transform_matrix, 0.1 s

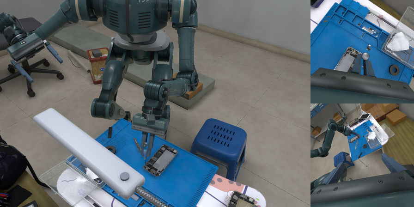R 435 -238 755, 34 72 -60, 78 -57 -24, 110. L 592 144 563, 48 -7 -87, -16 -99 -1, 9. Camera 1133 235 1196, -78 -9 -61, -13 99 2
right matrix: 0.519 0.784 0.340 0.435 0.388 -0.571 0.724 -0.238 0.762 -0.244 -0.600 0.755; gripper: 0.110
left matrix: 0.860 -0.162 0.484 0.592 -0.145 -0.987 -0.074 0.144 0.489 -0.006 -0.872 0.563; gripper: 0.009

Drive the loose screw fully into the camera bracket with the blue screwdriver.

right matrix: 0.519 0.784 0.340 0.435 0.388 -0.571 0.724 -0.238 0.762 -0.244 -0.600 0.756
left matrix: 0.861 -0.154 0.484 0.592 -0.137 -0.988 -0.070 0.144 0.489 -0.006 -0.872 0.567; gripper: 0.000
